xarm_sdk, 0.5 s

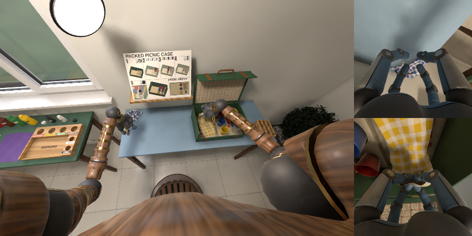R 672 -338 149, 44 6 -90, 63 68 36, 6, tips 0 -14 173, 10 -3 172, -2 11 171, -10 0 171. L 616 321 136, 18 -1 -98, -92 37 -17, 36, tips 0 28 179, 28 0 179, 0 -28 179, -28 0 179. Base. Camera 105 -10 1006, 53 -7 -84, -13 -99 0
right.set_servo_cartesian([671.8, -337.7, 149.0, 158.2, 15.2, 131.2])
right.set_gripper_position(24)
right.move_thumb(0.0, -14.1, 173.2)
right.move_index(10.2, -3.0, 171.5)
right.move_middle(-2.5, 11.1, 171.5)
right.move_ring(-9.6, 0.3, 171.0)
left.set_servo_cartesian([615.8, 321.2, 136.1, -170.4, 3.1, -111.2])
left.set_gripper_position(157)
left.move_thumb(0.0, 27.8, 179.0)
left.move_index(27.6, 0.3, 178.8)
left.move_middle(-0.1, -27.9, 179.1)
left.move_ring(-27.8, 0.3, 178.9)
base.move(0.0, 0.0, 0.0)

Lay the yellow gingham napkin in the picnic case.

right.set_servo_cartesian([636.9, -334.0, 137.1, 160.6, 9.1, 132.3])
right.set_gripper_position(0)
right.move_thumb(0.0, 4.3, 160.1)
right.move_index(-16.6, 0.0, 150.5)
right.move_middle(-0.5, -16.0, 150.4)
right.move_ring(16.3, 0.1, 151.6)
left.set_servo_cartesian([615.7, 321.3, 135.9, -170.3, 3.1, -111.2])
left.set_gripper_position(158)
left.move_thumb(0.0, 27.9, 178.9)
left.move_index(26.8, 0.2, 179.2)
left.move_middle(-0.1, -28.0, 179.0)
left.move_ring(-27.9, 0.3, 178.9)
base.move(-0.1, 0.1, 0.0)
